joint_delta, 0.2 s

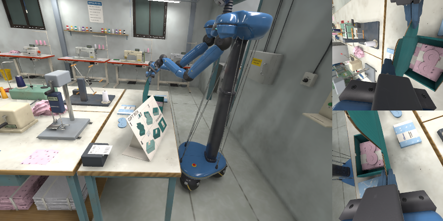R joints 18 39 52 37 -100 -102, 635 -260 1013, 4 62 -79, 100 -6 0, 6. L joints -40 33 81 -22 -81 -57, 633 -139 1124, 64 -5 -77, -77 5 -64, 0. Torso joints 816. Base. Camera 431 1356 1487, 0 -90 -44, -100 -3 7

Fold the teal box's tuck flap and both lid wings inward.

R500499503500501506494 L483460549491484511501 B500500500
